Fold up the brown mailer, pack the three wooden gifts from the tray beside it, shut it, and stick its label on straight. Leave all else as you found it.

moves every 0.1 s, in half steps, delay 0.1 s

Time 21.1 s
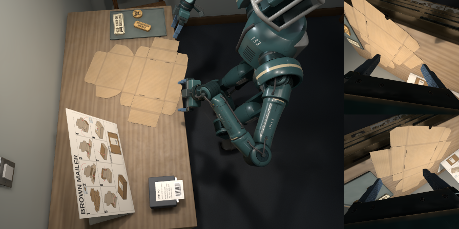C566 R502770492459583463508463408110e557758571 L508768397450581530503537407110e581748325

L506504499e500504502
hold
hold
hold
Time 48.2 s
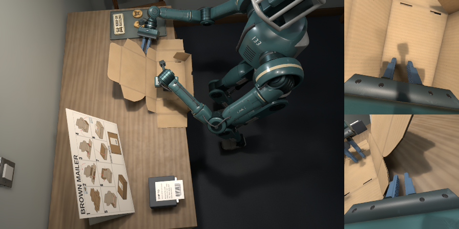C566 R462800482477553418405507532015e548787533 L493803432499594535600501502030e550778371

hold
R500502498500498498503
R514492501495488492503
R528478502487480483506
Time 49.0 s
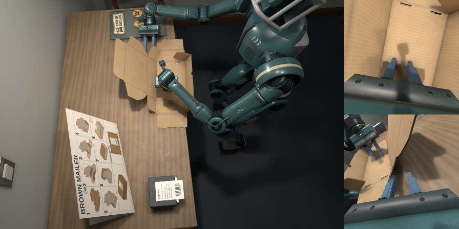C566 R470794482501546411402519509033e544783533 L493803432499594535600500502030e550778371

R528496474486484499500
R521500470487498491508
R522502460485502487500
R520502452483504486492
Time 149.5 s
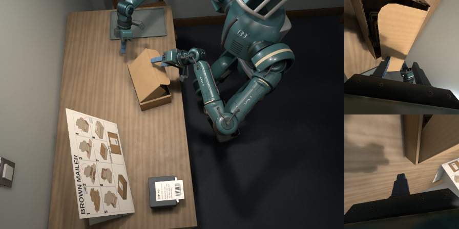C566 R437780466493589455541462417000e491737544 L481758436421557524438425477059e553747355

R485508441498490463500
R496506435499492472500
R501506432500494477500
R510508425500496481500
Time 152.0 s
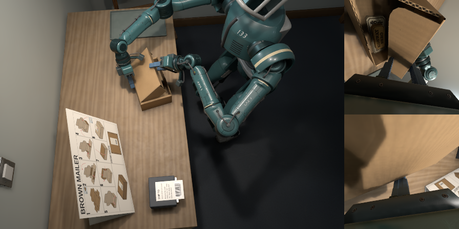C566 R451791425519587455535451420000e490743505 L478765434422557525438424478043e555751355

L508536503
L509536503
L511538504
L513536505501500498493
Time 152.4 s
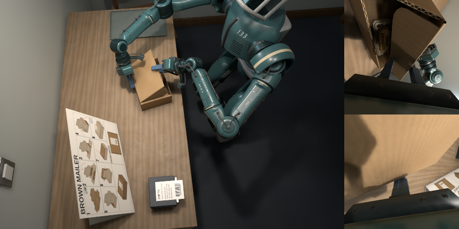C566 R451791425519587455535451420000e490743505 L480772435422556526438424479040e557755355

L515536505
L517532506500500500490
L513518505500498500490
L508506503501500498507
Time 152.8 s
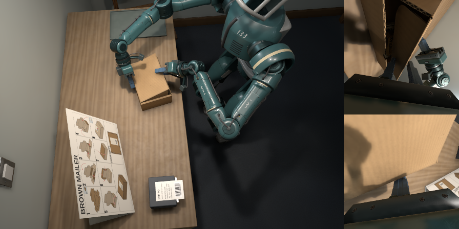C566 R451791425520587455535451420000e490743505 L483778436421556526439424479028e559759355

L502502501
hold
L497500497500498500497
hold
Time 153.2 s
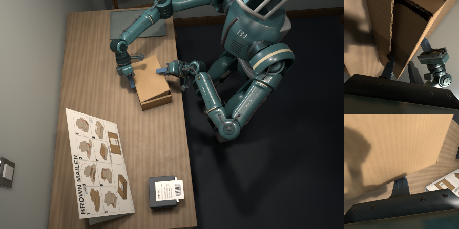C566 R451791425520587455535451420000e490743505 L484779437422557526438425478036e559760355

L496500499499500502508
hold
hold
L506508502504500484510
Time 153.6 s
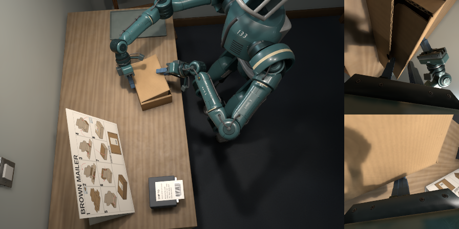C566 R451791425520587455535451420000e490743505 L484779437422557526438424478035e559760355

L513514505509500469516
L513512505510500465500e488476498
L513512505512500466508
L513514505513500464500
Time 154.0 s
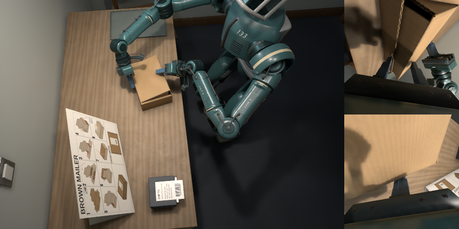C566 R451791425520587455535451420000e490743505 L486781437433568529426438474051e557757355

L511518504512500466506
L511524504511502470500
L511528504508502473500
L508526503504500484500
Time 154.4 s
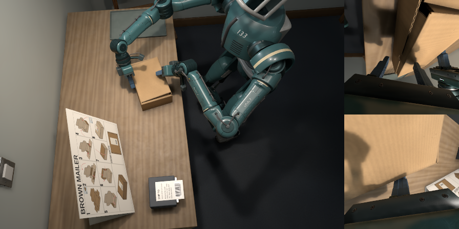C566 R451791425520587455535451420000e490743505 L489785438451579536413460470066e556755356

L504526501
L504528501500500494500
hold
hold
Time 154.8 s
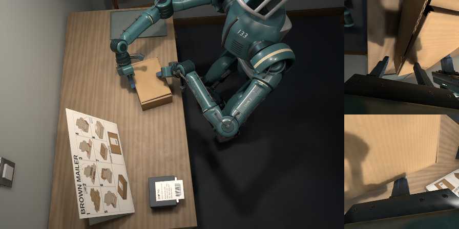C566 R451791425520587455535451420000e490743505 L489786438454580538412464469067e556756356

R478472520 L503482499503496491500
R461442543499496502500 L502444494510492489497
R467438556499486508500e492462529 L493432489523482496500
R484450556499476515500e493468542 L491452484531474496500
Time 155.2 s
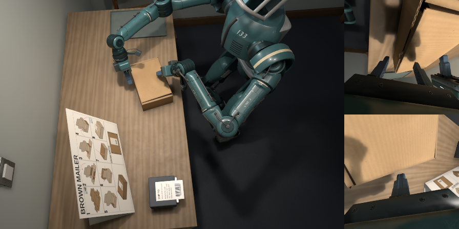C566 R447785429520587455536451421000e489740507 L489780438456580540412468465065e555754355

R494466547498472518500 L488470481535472498500
R496476539498472518500 L488478481535470498500
R501482532500472519500 L490484480535470498500
R503484527497470520500 L490488480537470498500
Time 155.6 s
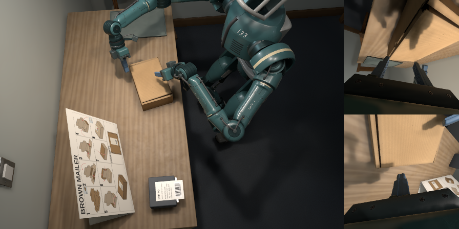C566 R445776441517589458559457432000e487735517 L487772433446569549423484438064e564757351

R504488525497470520500 L490490481537470498500
R504490525500472519500 L492490482535470498500
R504492523500472519500 L492490482534470500500
R507494522498472518500 L492492482534470500500
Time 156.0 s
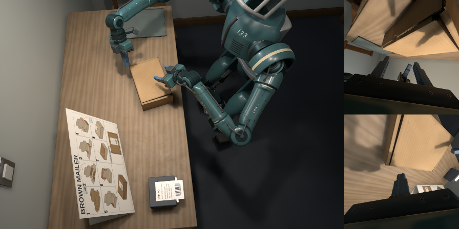C566 R446774446514591460576465446000e487734523 L485770430437557553437502422064e570761349

R508496520498472518500 L493494483535470498500
R508498520500470519500e502492529 L493494483535470498497
R510498519499470521500 L493494483537470498500e527536508
R512498519497472520500 L492494482537470498500
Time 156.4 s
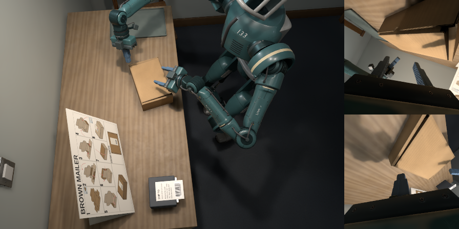C566 R447773450509592462591477465000e488733529 L483768426425544550457525413062e577769349

R513498517498472518500 L492492482534470500500
R513500517500472519500 L492494482535470498500
R514500514500472519500 L492496480535470498500
R514500514498470518500 L495496479537470498500
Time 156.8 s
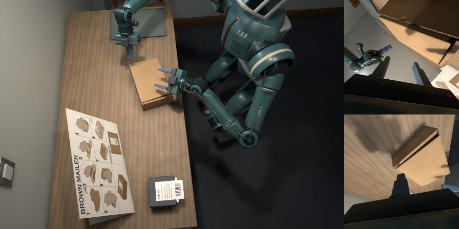C566 R450772454504592462599490487000e489733536 L482767421415532542477549416061e582777353

R515498512498470518500 L495494479537470498500
R516498510498474518500 L493494478534468500500
R511500504500484511500 L494496476534468500500
L494496475535470498500
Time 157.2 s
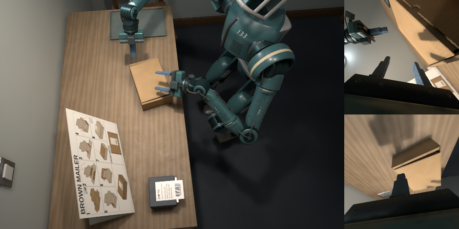C566 R454772457499592461599505509000e490734542 L480766417407524529496571430061e586789363

R501500498500500500500 L493496472535470498500
R500500500 L493496472535470498497
L496496469535470498500
L496496464534470500500
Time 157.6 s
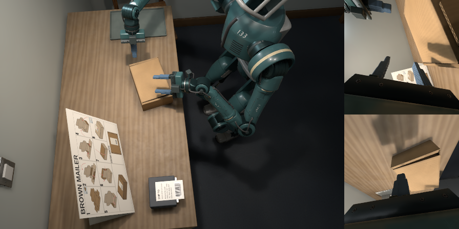C566 R454772457499592461599506511000e491734542 L479765411403520512512587452059e587799376

L497496461534470500500
L498496453535470498500e495516549
L504496437535470498500e496510535
L510498421532472499500e500506519
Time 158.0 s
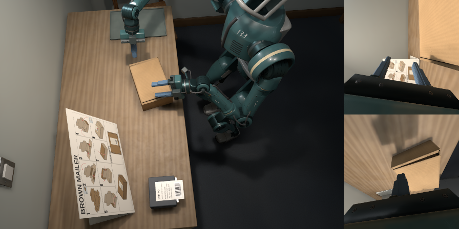C566 R454772457499592461599506511000e491734542 L479764402402520495520596481058e586804389

L521498408523480500500e516500486
L532498401511490500500
L541500400
L544504401
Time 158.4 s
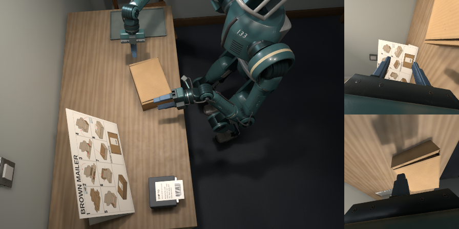C566 R454772457499592461599506511000e491734542 L483764382404523484523597501058e590804386

L546506402
L546508404e577470441
L546508404
L546508404
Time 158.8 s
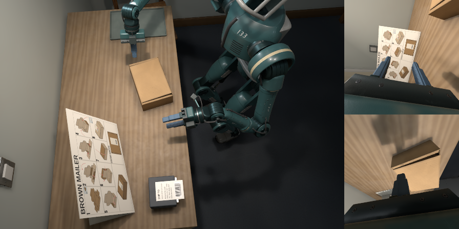C566 R454772457499592461599506511000e491734542 L493765360404522484523597502058e606799373

L547510404
L548510403
L548510403
L546512404
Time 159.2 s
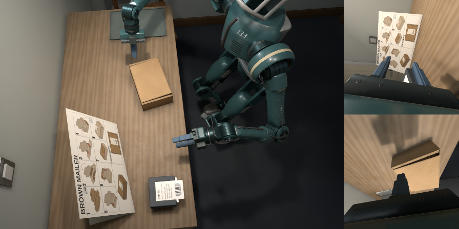C566 R454772457499592461599506511000e491734542 L504768338404522484522597502058e622790364

L546516404
L547518404
L547520406
L542526407
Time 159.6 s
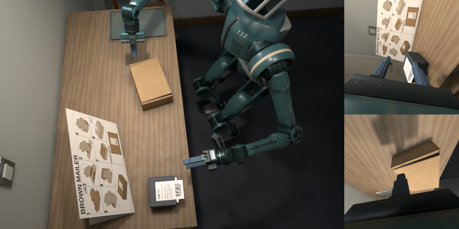C566 R454772457499592461599506511000e491734542 L515771317404522484522597502058e631781359

L521546425
L501558445
L493540472
hold
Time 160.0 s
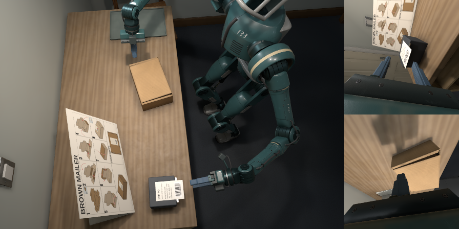C566 R454772457499592461599506511000e491734542 L520781300404522484522598502058e626783359

L499502502
hold
R498500499501502498500 L497498508498502499503
R489500496501512492500 L488488545489508500500
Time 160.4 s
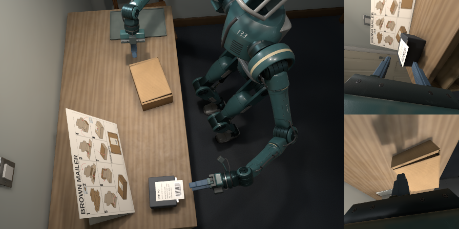C566 R454772457499592461599506511000e491734542 L520782299404522484522597502058e626783359

R478500490502524484500 L478476585481516500500
R476502485501530479500 L473470603477520500500
R478502484501530479500 L473472603477520500504
R481502482503530480500 L473472605477520500500
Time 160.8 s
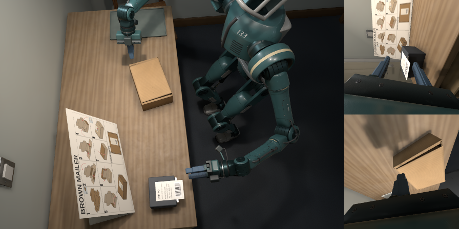C566 R450772455503592462600495496000e489734537 L516777315403521491522597487061e629784361

R481500482503532480500 L472470607477522500500
R483502481500532481500 L474470608475522499500
R486502480500530481500 L475474604474522501504
R489502479503530480500 L474478606473524503500
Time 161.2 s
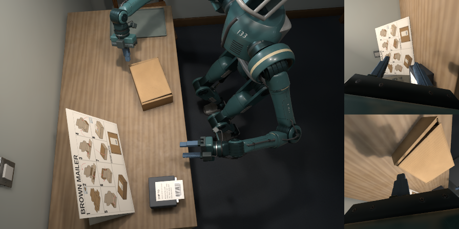C566 R446773451507592462594481472000e488734530 L509771338402521502519592466065e630783361

R491502478503530480500 L473482603473526503500
R493506478500530481500 L475490597471528504500e482486479
R495508479501530479500 L479496592468530506500e480486478
R498508476501530479500 L483500581468532507500
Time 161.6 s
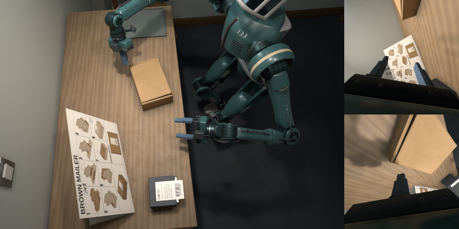C566 R444773446512591461581468451000e487734522 L503767361404520517508583444069e627782357

R501510475503530480500 L485502571468532507503
R501514473503530480500e502500471 L487502559468530506500
R503516469501530479500e502498471 L489502553467530503500
R502520465500530481500e501506467 L490502550467530503500
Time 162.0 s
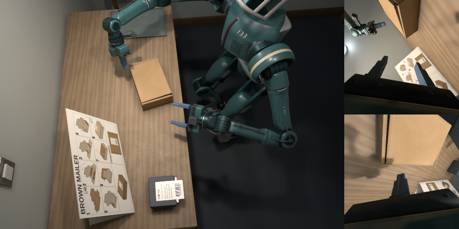C566 R444775441517589459561457433000e488734515 L500767377408522534489566426072e621778353

R506528460502530482500 L490502545465530502500
R517542449502524484500 L492502540465530502500
R523554442502516490500 L493500536467528503500
R527552455501510496500 L493502536467528503500
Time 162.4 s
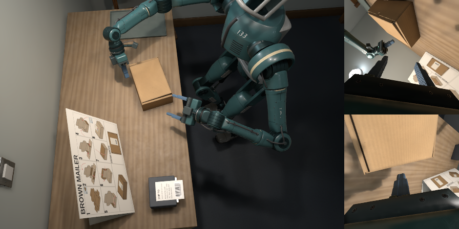C566 R445782431520587455539451422000e489737507 L497767387417531547469544416072e613775348

R527542473501504498500 L493502536465528502500
R517524489 L493502536463528502500
L494504534465528502500
L495504532465528502500
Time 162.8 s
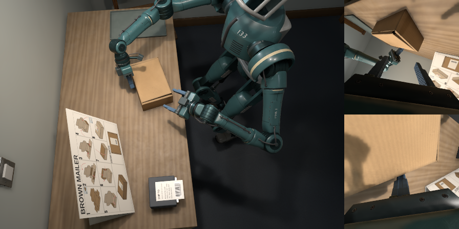C566 R450791424520587455534451420000e490742504 L496767395428544554450521416072e602773346

L495502532465528502500
R500500500 L494502534465528502500
L494504534463526502503
L491506535463526502500
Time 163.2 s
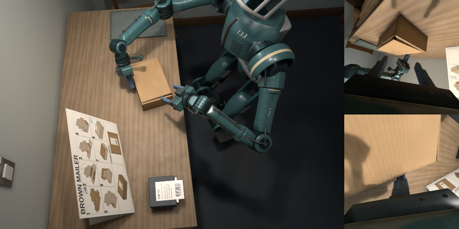C566 R450791424520587455534451420000e490742504 L495768403439557555432498427072e590770346

L491506537466526500500
L491506543465528502500
L489506547463528502500
L483510560464526500500
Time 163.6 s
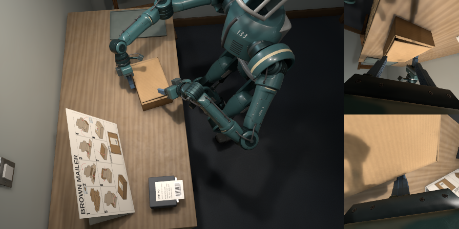C566 R450791424520587455534451420000e490742504 L493769412449571549419479446075e576767349

L478516573468524501500
L474528578478516503500
L472540573489508502500
L475548551
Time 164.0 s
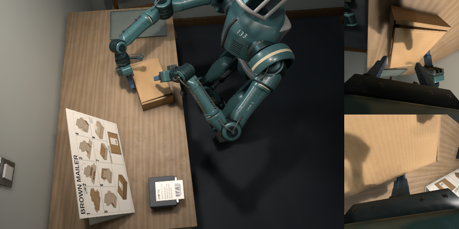C566 R450791424520587455534451420000e490742504 L488773427456581539411468467075e559764358

L483550530
L491532512500500500500
hold
hold
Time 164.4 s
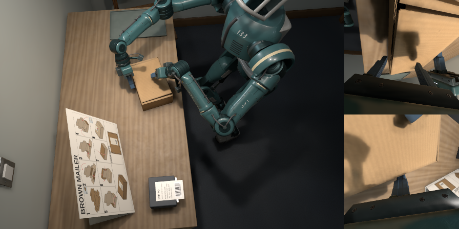C566 R450791424520587455534451420000e490742504 L484783435457582538411467469075e555768364

hold
hold
R502500501 L494502498
R504500501 L487506495
R504500501 L482504496
